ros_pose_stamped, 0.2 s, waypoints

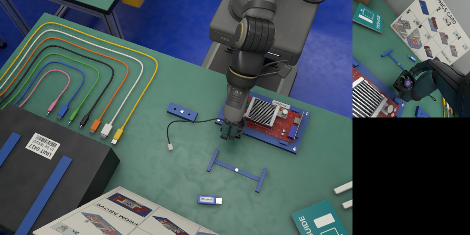R 517 100 68, 0 0 -100, 100 -2 0, 45, tips 13 9 105, 20 67 105, 5 66 105. Base. Camera 845 165 801, -36 -24 -90, -41 91 -8
pose: {position: {x: 0.5173, y: 0.1002, z: 0.0684}, orientation: {x: -0.713, y: -0.701, z: -0.001, w: 0.000}}
gripper: {position: 0.0448}
thumb: {thumb_x: 0.0130, thumb_y: 0.0091, thumb_z: 0.1047}
index: {index_x: 0.0198, index_y: 0.0666, index_z: 0.1053}
middle: {middle_x: 0.0055, middle_y: 0.0664, middle_z: 0.1053}
base: {forward: 0.0000, left: 0.0000, turn_left: 0.000}

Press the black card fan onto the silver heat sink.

pose: {position: {x: 0.4682, y: 0.1326, z: 0.0676}, orientation: {x: -0.713, y: -0.701, z: 0.005, w: -0.001}}
gripper: {position: 0.0298}
thumb: {thumb_x: 0.0139, thumb_y: 0.0284, thumb_z: 0.1023}
index: {index_x: 0.0190, index_y: 0.0574, index_z: 0.1041}
middle: {middle_x: 0.0053, middle_y: 0.0562, middle_z: 0.1031}
